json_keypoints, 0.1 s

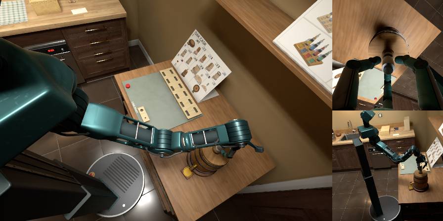R 413 -432 283, 0 0 -100, -90 43 0, 37, tips 0 -27 152, 24 14 152, -23 13 152. Base. Camera 51 -300 925, 45 22 -86, 60 -79 12
{"arm": {"points": [413.4, -431.6, 402.6, 439.2, -443.9, 282.6, 387.6, -419.1, 282.6], "thumb": [0.0, -26.6, 151.9], "index": [24.4, 14.1, 151.8], "middle": [-22.6, 13.0, 151.8]}, "base": [0.0, 0.0, 0.000]}

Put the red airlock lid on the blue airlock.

{"arm": {"points": [413.3, -431.5, 402.6, 441.2, -444.7, 282.6, 385.5, -418.0, 282.6], "thumb": [0.0, -28.6, 152.9], "index": [25.4, 14.1, 152.8], "middle": [-24.6, 14.0, 152.8]}, "base": [-0.2, 0.0, 0.000]}
